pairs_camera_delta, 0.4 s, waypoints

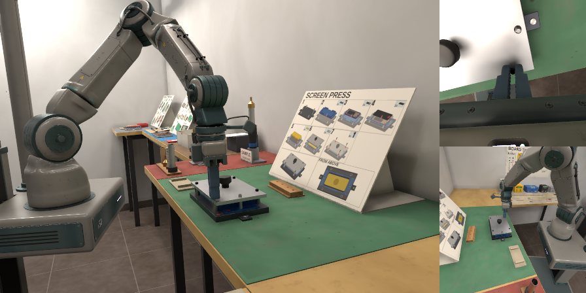R -12 103 795, 6 99 16, 17 15 -97, 7. Base. Camera 283, -6 -99 -16

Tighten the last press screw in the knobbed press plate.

position x=-1 y=+1 z=+1 rotation rx=-1.8 ry=-29.0 rz=-4.7 grip=+15 | base forward=+0 left=+0 turn_left=+0.0
